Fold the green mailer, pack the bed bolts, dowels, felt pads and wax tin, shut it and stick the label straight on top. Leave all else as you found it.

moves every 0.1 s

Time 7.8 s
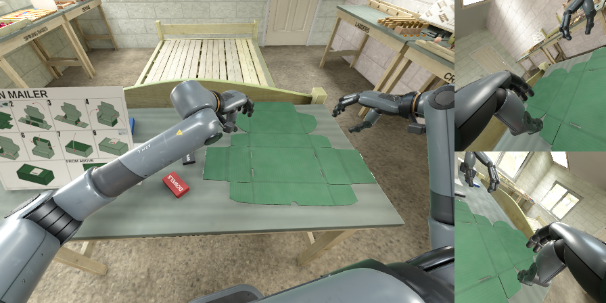C548 R588592365479594528445465576050t517514624i527580625m506581624r484581621e600601259 L504592367522594528443535426050t517486623i527420625m506419624r484420621e412583281 E485548

R517537538498507498500 L485538538498493502500
R516537535498508498500 L485538535498493502500
R515539533499507498500 L485539531499493501500
R511544525499505498500 L490544523499495501500
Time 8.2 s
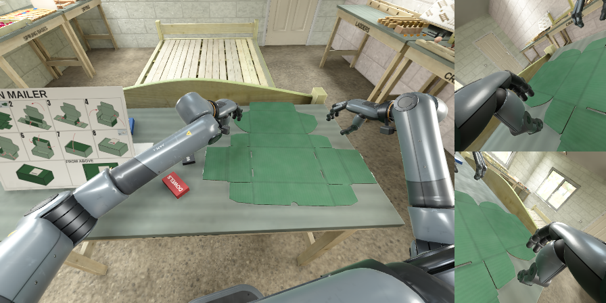C548 R594607378483595527452468582050t517514624i527580625m506581624r484581621e598600266 L498607380518595527449532420050t517486623i527420625m506419624r484420621e418585282 E485548

R507546515500503499500 L494546514499497501500
R503530506501502499500 L497530505
R500511501 L499510500
hold
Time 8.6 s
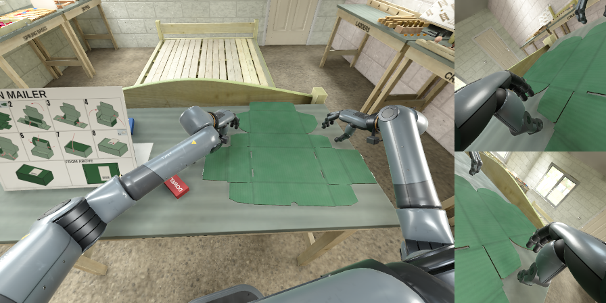C548 R596620382485595527454469583050t517514624i527580625m506581624r484581621e595603267 L496620383516595526451531419050t517486623i527420625m506419624r484420621e421589281 E485548

R499499499500500500500
hold
hold
L501499500
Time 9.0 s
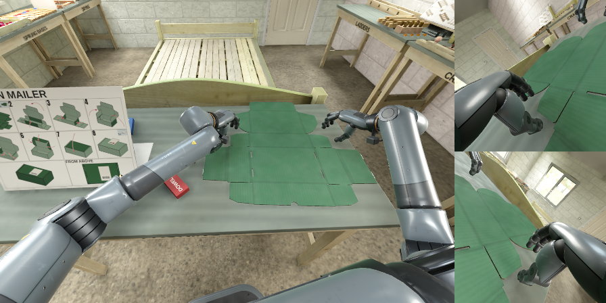C548 R596620382485595527454469583050t517514624i527580625m506581624r484581621e595603267 L496620383516595526451531419050t517486623i527420625m506419624r484420621e421589280 E485548

hold
R500499500
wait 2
R502508496 L500505498
R504515494 L499511497
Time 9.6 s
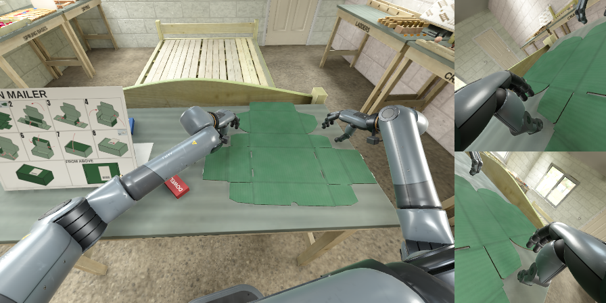C548 R596621381485595527454469583050t517514624i527580625m506581624r484581621e595603266 L497620383516595526451531419050t517486623i527420625m506419624r484420621e421589280 E485548

R504512496 L499509498
hold
Lt500501500
R500503500t499498500
R500503499t499497500 L500502499t500502500
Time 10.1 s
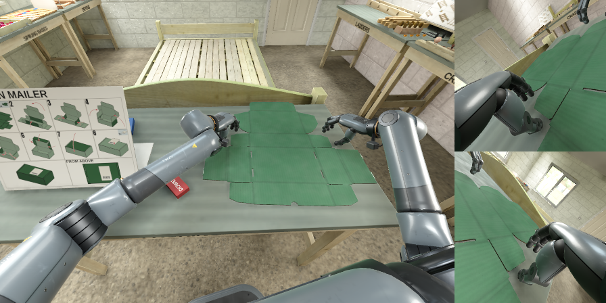C548 R597623380485595527454469583048t517515623i527580625m506581624r484581621e595604265 L496622383516595526451531419049t517485623i527420625m506419624r484420621e421590280 E485548

R499503495 L499502494500499500500
R499503489t499496500 L498502488
R497502481500499500500 L497501479t500504501e487509488
R496502475t501494500 L497501473500499500500e484511484
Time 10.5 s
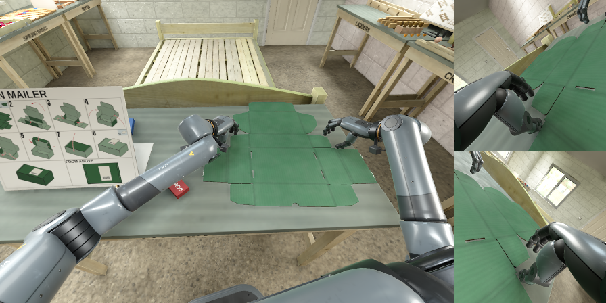C548 R596623374485595527453469583048t516516623i527580625m506581624r484581621e595605261 L496622376516595527452531418049t517485624i527420625m506419624r484420621e418593277 E485548

R495503473 L497501470t500505501e484513482
R495503472499499500500t501494501 L496502469500499500500e485513481
R495503473 L496502470500499500500
R495503473t501494501 L496502470500499500500t500504500
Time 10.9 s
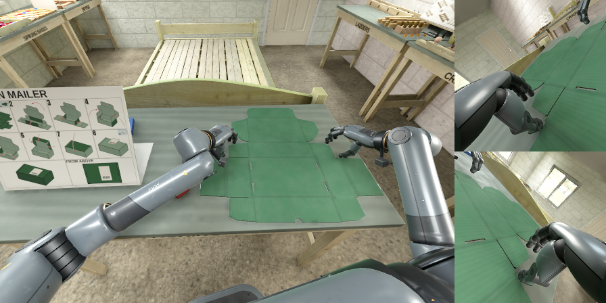C548 R594623365485595527452469582049t516515624i527580625m506581624r484581621e595607250 L494622365515595527453532418050t517486624i527420625m506419624r484420621e412598269 E485548

R495503473500498501500 L497502470499499500500
R495504472t502494500 L497502470499499500500
R495504473t502494500 L497502470500499500500
R495504473499499500500 L496502470500499500500
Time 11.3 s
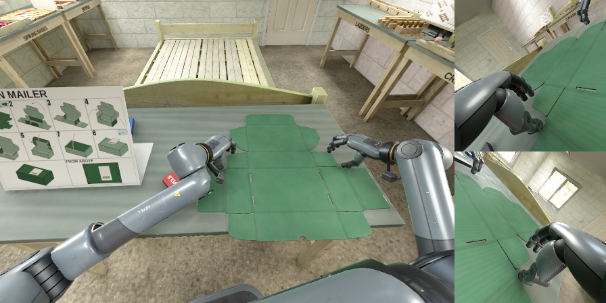C548 R592623352485595527451469581049t516515624i527580625m506581624r484581621e593608239 L493622351515595528454532417050t516486624i527420625m506419624r484420621e408602261 E485548

R495504472t502493500 L496502469499499500500
R495504472499499501500 L496501470t500504499
R495504473499499501500t502493500 L497501470500499500500
R496504473 L497501470e491505480
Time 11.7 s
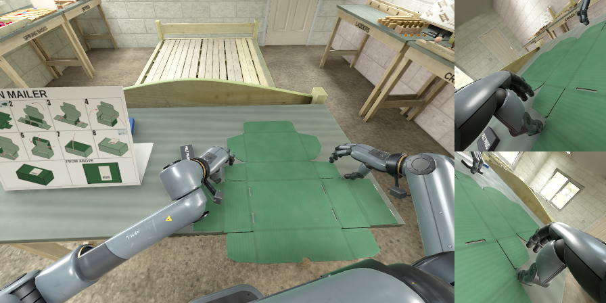C548 R590623342484595527450469581049t517514623i527580625m506581624r484581621e590607229 L491622339515595528455531416052t516488623i527420625m506419624r484420621e404606252 E485548

R495504472500498501500 L496501470500499500500t501502500e491503480
R495504472t501492501 L496501470e492503480
R495504473 L497501470499498500500
R496504473499499500500 L497501472t501501500
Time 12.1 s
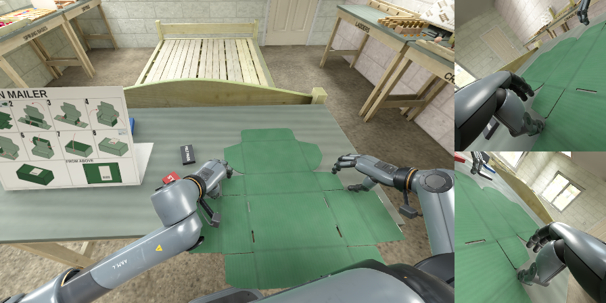C548 R588623329484595527448469580049t517514624i527580625m506581624r484581621e586606218 L490623325515595528457531415052t517488623i527420625m506419624r484420621e401608243 E485548

R498504477 L499500478t500500501
R499504483 L500500484t500500501
R500505489t501492500 L501500490
R501504493 L501500495
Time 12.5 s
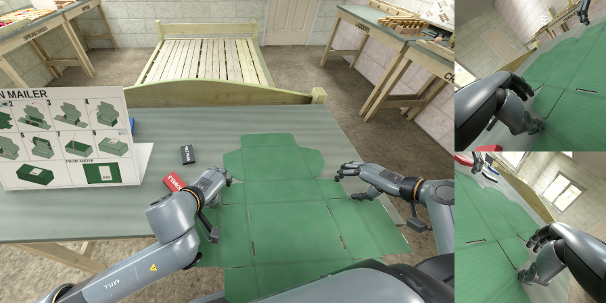C548 R588623323484595526448469580049t517514624i527580625m506581624r484581621e583605212 L490623318514595527457531415051t517487624i527420625m506419624r484420621e399609237 E485548

R501501497 L501497499
R501495501t501491500 L500491502t500499500
R501482504e505501507 L500479505
R499471505t500501499 L500471505
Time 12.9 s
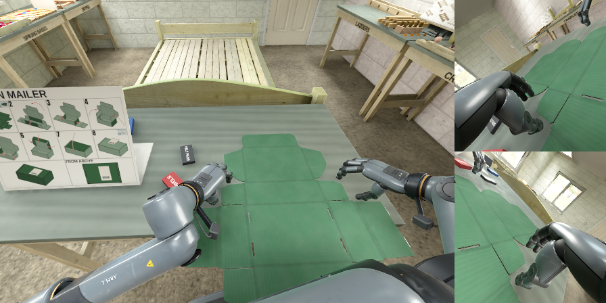C548 R588618324483595526448469580057t518506624i527580625m506581624r484581621e584605212 L489616319514595527457531415051t517487624i527420625m506419624r484420621e399608239 E485548

R499478503t499506500 L499479503
R499492501t499506500 L500492501
Rt499504500
hold
hold
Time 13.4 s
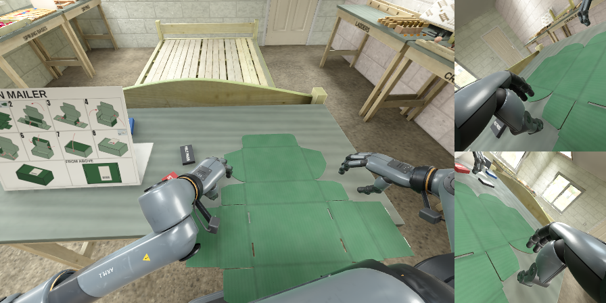C548 R587614324483595526448469580051t517513624i527580625m506581624r484581621e586604214 L489613320514595527457531415051t517487624i527420625m506419624r484420621e399607243 E485548

hold
L499501500
R500501500
hold
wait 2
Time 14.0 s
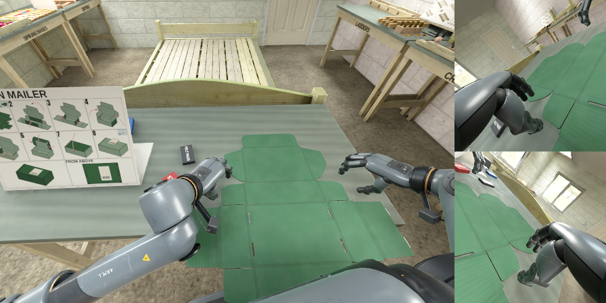C548 R587614324483595526448469580051t517513624i527580625m506581624r484581621e586604214 L489613320514595527457531415051t517487624i527420625m506419624r484420621e399607242 E485548

B499500503
B494500512
B488500527
R499499499 L499499498 B481499544
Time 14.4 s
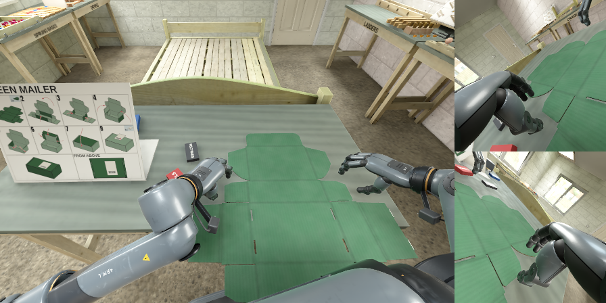C548 R587614324483595526448469580051t517513624i527580625m506581624r484581621e586604213 L489613320514595527457531415051t517487624i527420625m506419624r484420621e399607242 E485548

B476499557
R499499500 B471498566
B468498573
R500500500 B466497578
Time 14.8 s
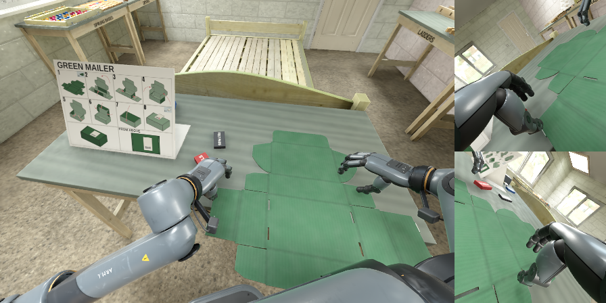C548 R587614324483595526448469580051t517513624i527580625m506581624r484581621e586604213 L489613320514595527457531415051t517487624i527420625m506419624r484420621e399607247 E485548

B466497579
L499500500 B467497577
B468497571
B471497563
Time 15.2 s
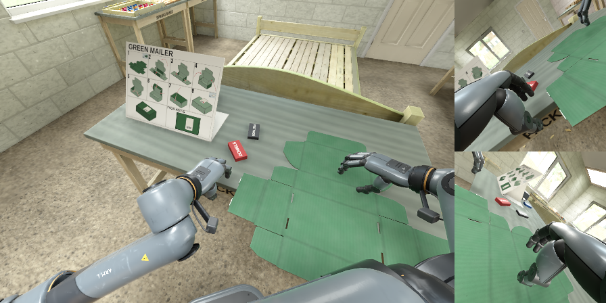C548 R587614325483595526448469580051t517513624i527580625m506581624r484581621e586604214 L489613320514595527457531415051t517487624i527420625m506419624r484420621e399607246 E485548

L501500500 B476498552
B481498539
B487499526
R501500500 L501500501 B494499512
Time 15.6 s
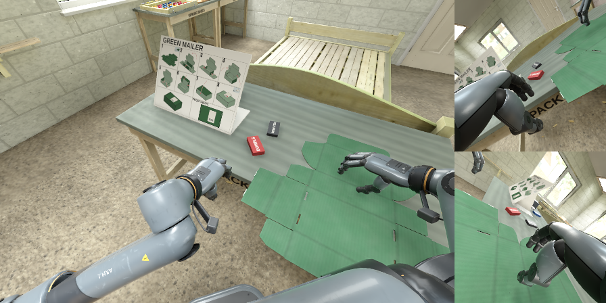C548 R587614325483595526448469580051t517513624i527580625m506581624r484581621e586604214 L489613320514595527457531415051t517487624i527420625m506419624r484420621e399607242 E485548

L502500501 B497499497
B493499483
R501501500 B486499469
R502500497 B479500454
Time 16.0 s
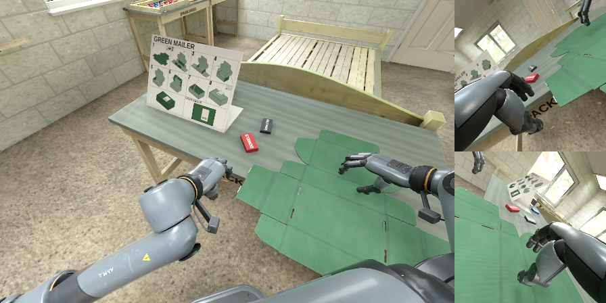C548 R587614324484595526448470580051t517513624i527580625m506581624r484581621e586604216 L489613320514595527457531415051t517487624i527420625m506419624r484420621e399607241 E485548

R502499496 B474500441
L501499499 B470501431
L501500500 B467502424
B465502419
